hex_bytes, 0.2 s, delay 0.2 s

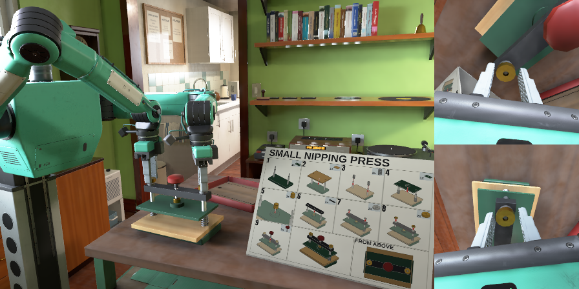R -218 322 1056, 1 100 -1, 21 1 98, 38. L -50 322 967, 1 100 0, -15 0 99, 38. Base. Camera 483, -1 21 98, 100 3 0

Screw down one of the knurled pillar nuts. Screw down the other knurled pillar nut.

7FE7FF7FF7F27F724FA6B8087FC8007EF7EC252A6C800800800
